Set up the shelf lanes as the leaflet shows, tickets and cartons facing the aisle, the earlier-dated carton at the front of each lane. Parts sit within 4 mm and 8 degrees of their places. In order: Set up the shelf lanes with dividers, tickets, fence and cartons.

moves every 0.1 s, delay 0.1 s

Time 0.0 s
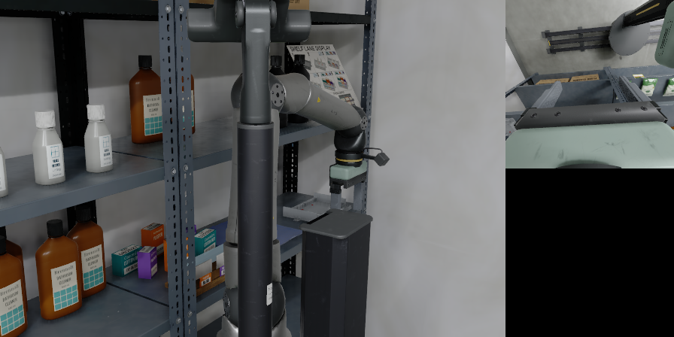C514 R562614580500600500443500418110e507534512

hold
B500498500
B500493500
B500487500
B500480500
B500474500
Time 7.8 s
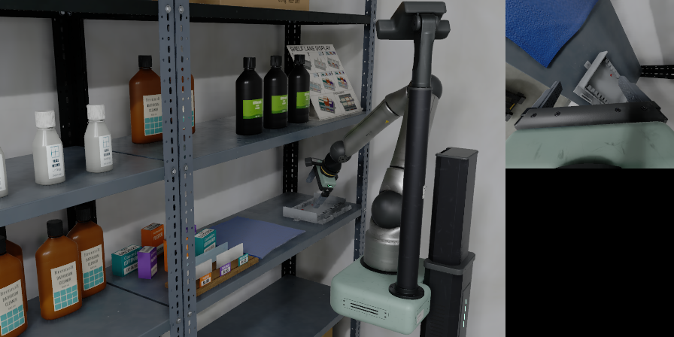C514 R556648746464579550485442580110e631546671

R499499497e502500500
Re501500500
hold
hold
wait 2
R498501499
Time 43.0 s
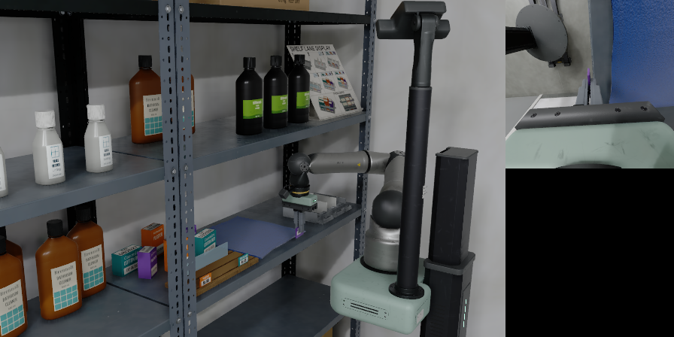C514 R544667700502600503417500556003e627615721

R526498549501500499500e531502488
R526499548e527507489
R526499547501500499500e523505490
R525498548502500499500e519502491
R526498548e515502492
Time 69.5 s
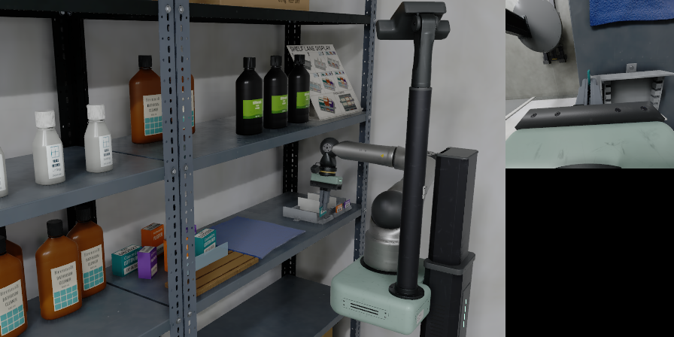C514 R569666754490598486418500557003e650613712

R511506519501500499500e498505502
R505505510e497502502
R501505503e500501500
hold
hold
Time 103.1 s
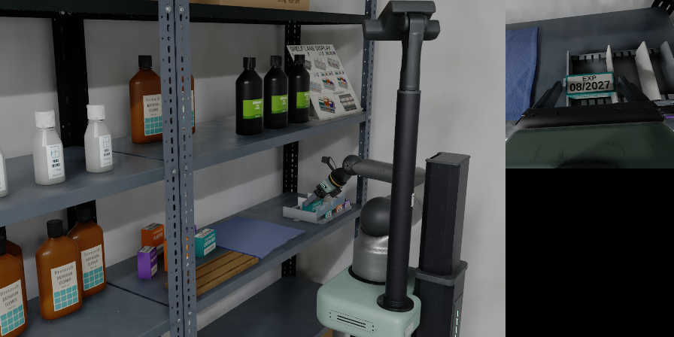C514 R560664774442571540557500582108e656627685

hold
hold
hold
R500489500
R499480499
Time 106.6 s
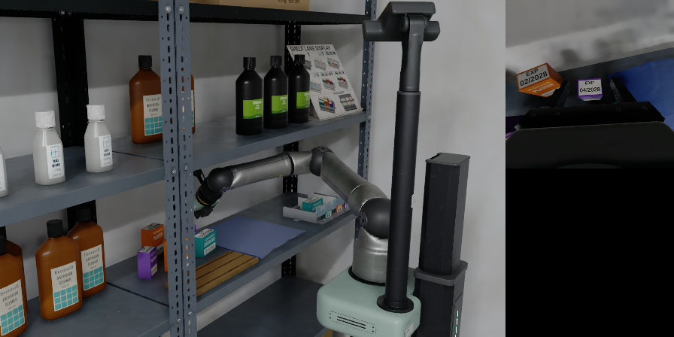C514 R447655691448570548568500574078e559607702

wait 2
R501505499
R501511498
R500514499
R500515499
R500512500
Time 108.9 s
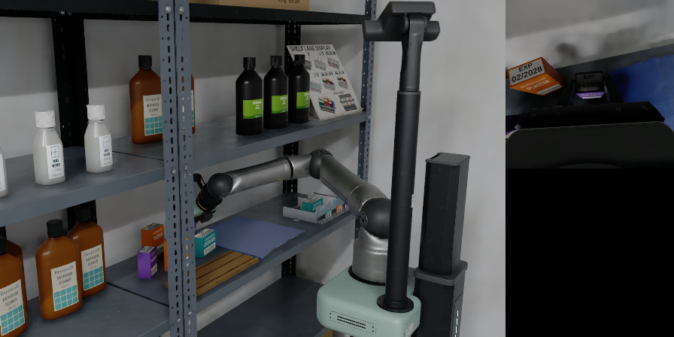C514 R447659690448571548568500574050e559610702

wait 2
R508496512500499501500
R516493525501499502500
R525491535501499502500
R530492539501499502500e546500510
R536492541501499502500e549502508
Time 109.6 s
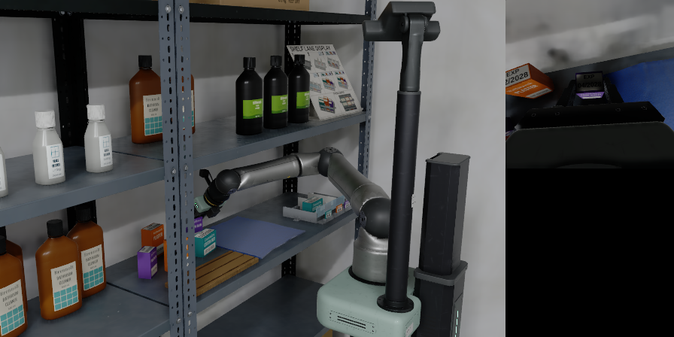C514 R454657700446569548567500574050e569608705

R538493540501499501500e549501505
R538493538e549499502
R539494538500499501500e549500499
R540494537501499501500e548501497
R541494536501499500500e546500494
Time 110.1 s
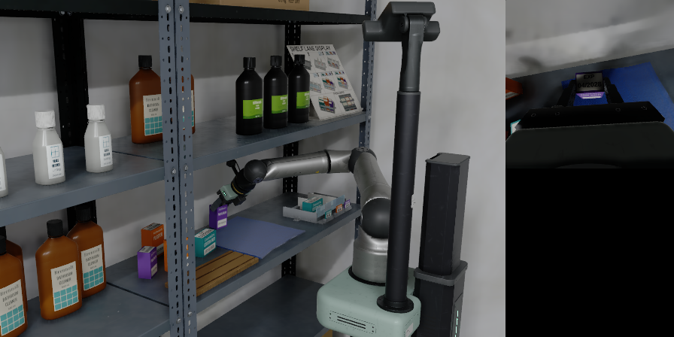C514 R474653722444567548565501576050e597609707

R541495536500499500500e543501492
R541494536
R541494536500499501500
R541494535501499501500e536502488
R541494536e533504488
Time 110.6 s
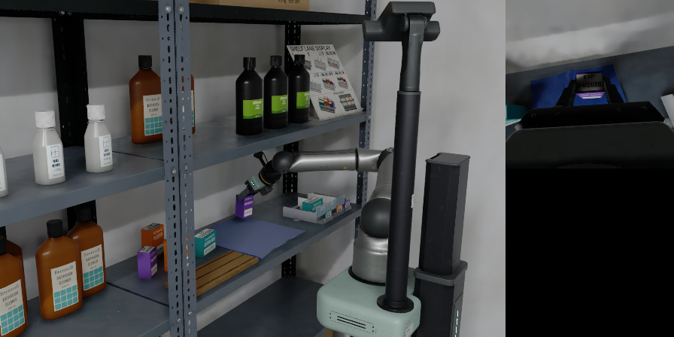C514 R497650742442567547564501577050e620608703

R540494536501499500500e529504488
R540494537501499501500e525505489
R540494538e522507490
R540495537500499501500e518510492
R540495537e515510493
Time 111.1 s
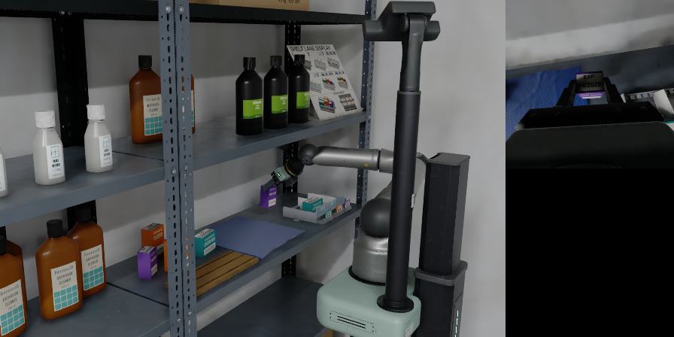C514 R519646763441565547563501578050e636611697

R540495537501499500500e513512494
R541496536501499500500e510515496
R542497536e506513498
R543498535500499500500e503513500
R542498533500499499500e501511500
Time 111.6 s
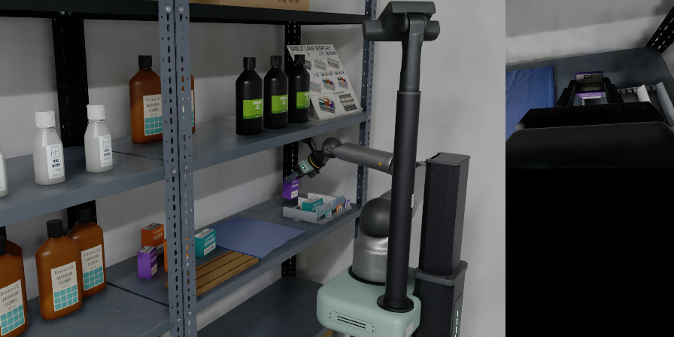C514 R542644784439565546561501579050e642618694

R544499532499499498500e497508502
R546501529499499498500
R547502527499499498500
R546503523498498497500
R542504518498498497500
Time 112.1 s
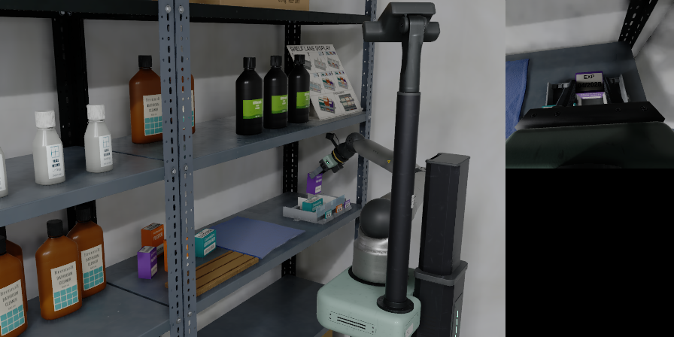C514 R567644801440567543559501581050e641623696

R534504512499499497500
R524503508499500498500
R511501504
R503500501
hold
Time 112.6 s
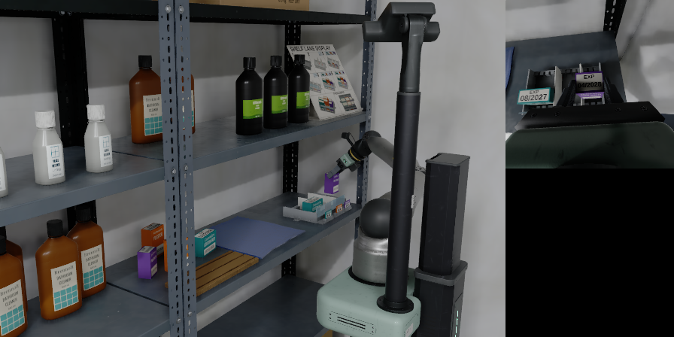C514 R583646807441570540557501582050e638623697

hold
R500509500500499499500
R500518500
R500522500
R500522500
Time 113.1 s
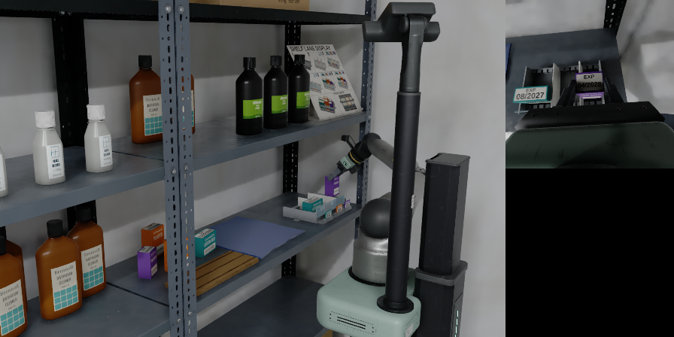C514 R583650807442571540556500583050e638624697

R500521500
R500519499
R501514499
R501508500500500500518
hold
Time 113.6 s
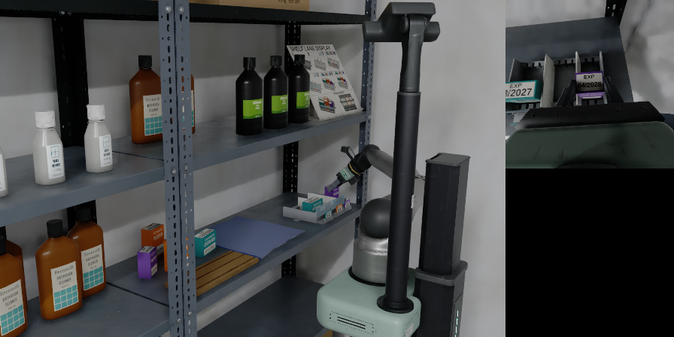C514 R583660807442571540556500583050e639630697

R500501500
hold
hold
hold
R500488500
R499478499
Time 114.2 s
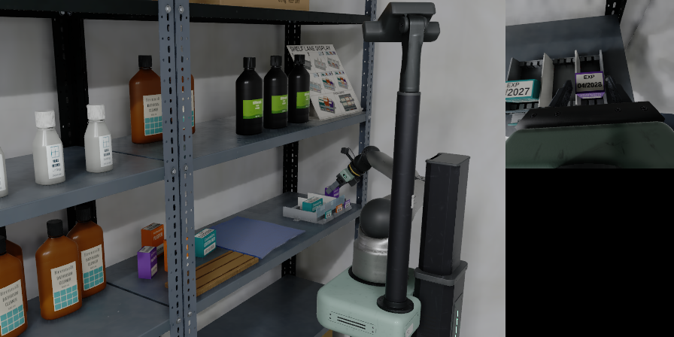C514 R583661807442571540556500583068e639631697

R493480492
R486488484501500501500
R477492474501501501500e521502487
R469493466501501502500e522502485
R465496462501500502500
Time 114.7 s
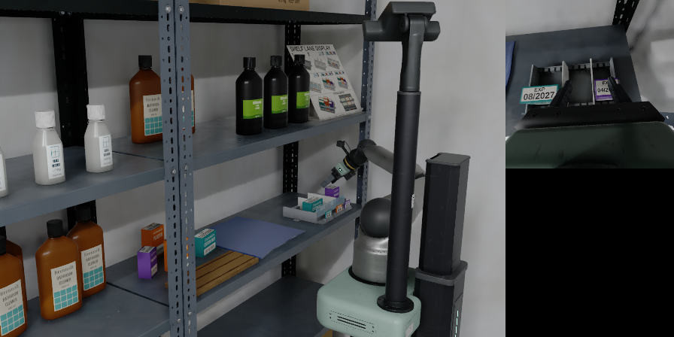C514 R575652798441570541557500582068e644627693

R465498460501500502500
R464499460501500502500
R464499460501500502500
R464500460501501502500e509494492
R464500460501501503504
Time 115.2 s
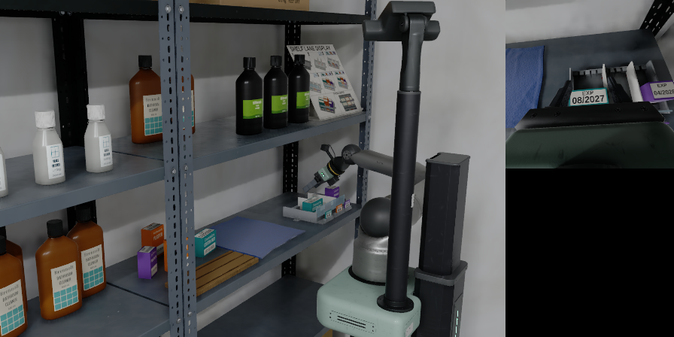C514 R556651776440567544558500581068e653624686

R465500461501500503500
R464500461502500502505
R464499460e495491503
R464499460501500502504e492497506
R464498460501501503500e491501508
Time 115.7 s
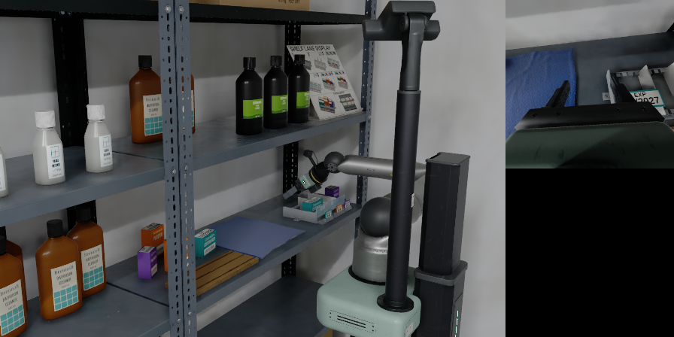C514 R536651754438563546559499581081e654619686

R464498461501501502505e486501512
R464500461501500502500e483503514
R464499460501500502504e480505516
R465499460501501502500e476506518
R464499461502501502505e470506520
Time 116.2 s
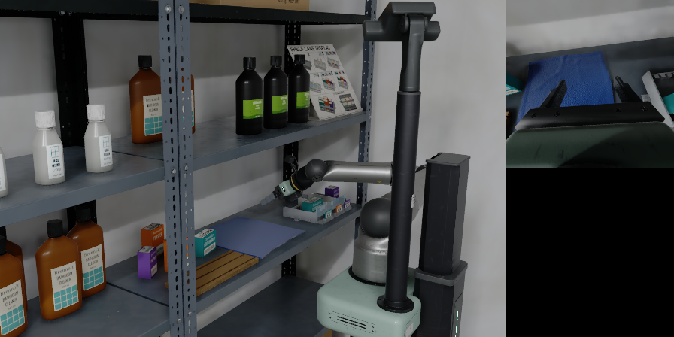C514 R516650731436559549560500580090e645620692

R464498461502500502500e464507521
R464499460501500502500
R464500460501501502500
R464499460502501502500
R464499461502501502500e445499516
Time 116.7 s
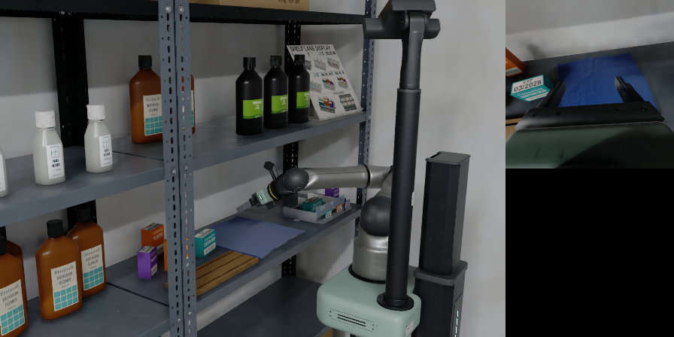C514 R496650709434555551561500579095e625622703

R465499461e443500513
R464499460501500502500e440500509
R464499460502501502500e437499506
R464500461502501502500e436498501
R464500460e435497495
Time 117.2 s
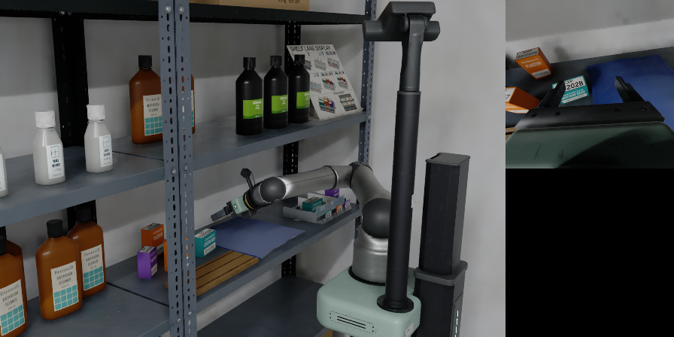C514 R477649687433551554563500578095e592622709

R465499460501501501500e436498491
R465499460502501502500
R465500460
R465501461501501501500
R467502462e447503476
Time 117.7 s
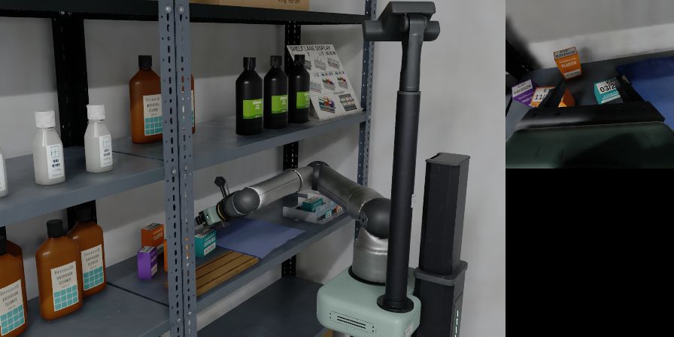C514 R457649664432548556564500577095e557620703

R470502466
R477502474500501500500
R485501482
R493500490
hold
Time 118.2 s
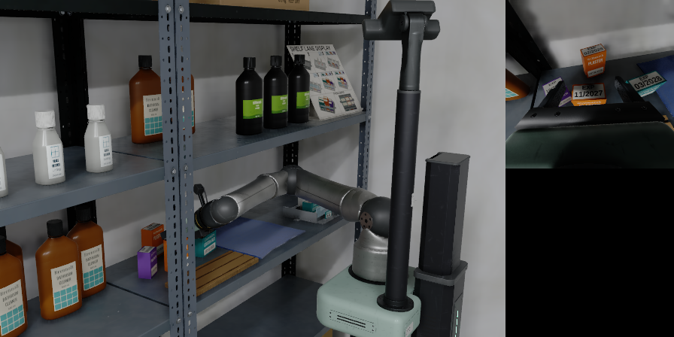C514 R445650649433547558565500576095e535620691

hold
hold
R499504500
R499508500
R500511500500500501500
R500512500
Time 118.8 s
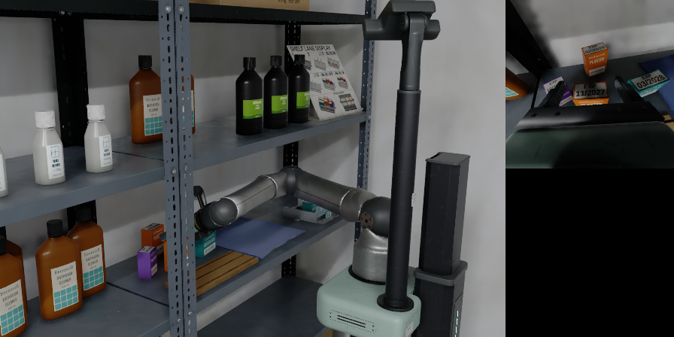C514 R444652649433547557565500576095e534621690

R500509500
R500506500
hold
R500501500
R500500500500500500467
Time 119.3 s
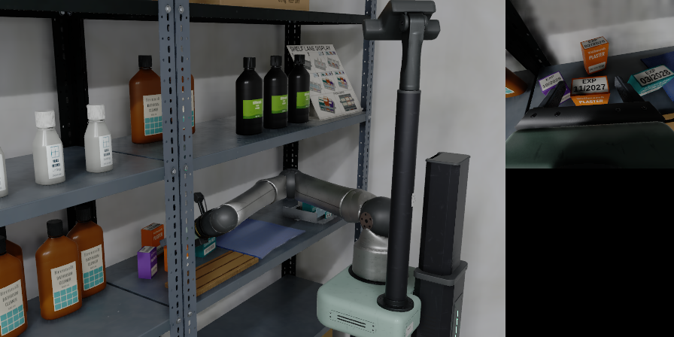C514 R444656649433547558565500576095e534623690

hold
hold
hold
hold
R500498500
R500495500500500499490
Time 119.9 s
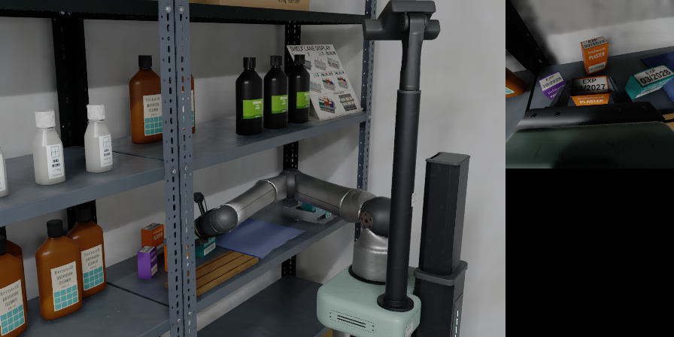C514 R444656649433547557565500576068e534623691

R500493500
R500493500
R500495500
hold
hold
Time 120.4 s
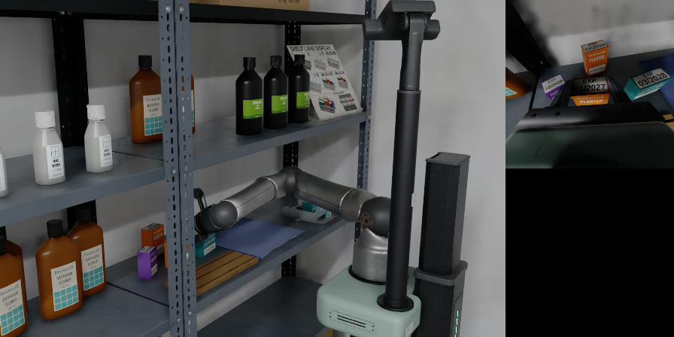C514 R444653649433547557565500576067e534622690

hold
R500500500500500501504
hold
hold
R505488504
R511474509501500500500e512489507
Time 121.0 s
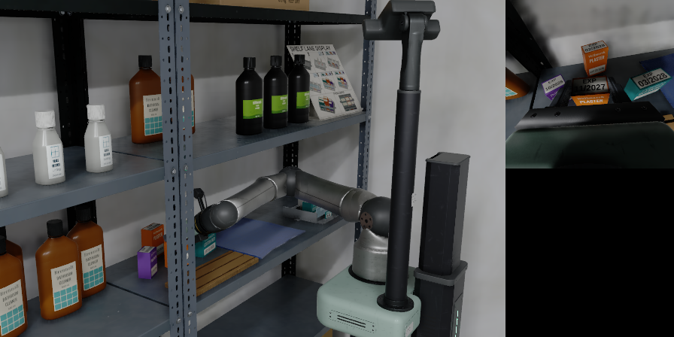C514 R444653649433547557565500576067e534622690

R518467517501500501500
R523467524501499501500
R528473533501499501500
R531483538501500501500
R533492541501500501500e556501522
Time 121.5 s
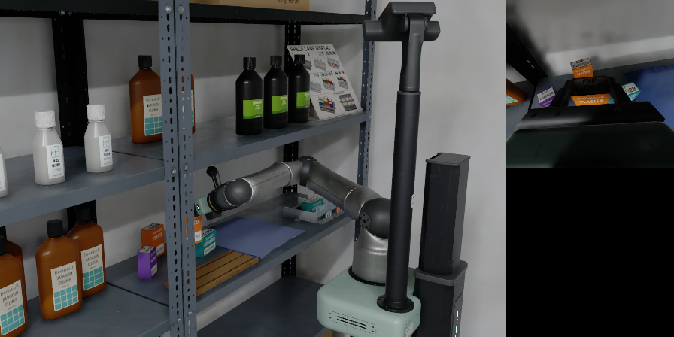C514 R455637660432545557564500577067e549614699

R534498541e558508519
R534501542e560511515
R534501541
R534501541
R535501541500499500500
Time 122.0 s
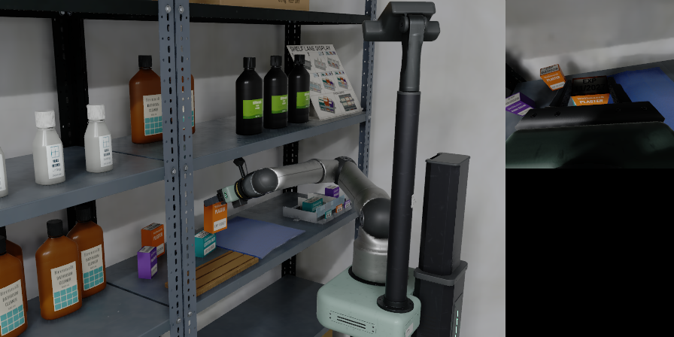C514 R473636683431544558564500577067e582617709

R535501540
R535501541500499500500e560513491
R533501541e557512488
R534502542499499499500e554509484
R533502542e548506482
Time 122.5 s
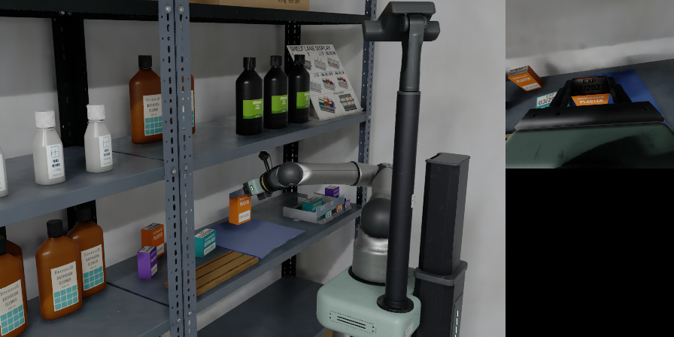C514 R492636706430544557563500578067e617623706

R532501543499500499500e542505482
R531501544498500498500
R531503545498500497500e532498483
R529503545498500497500e526497485
R528502545498500498500e520494487
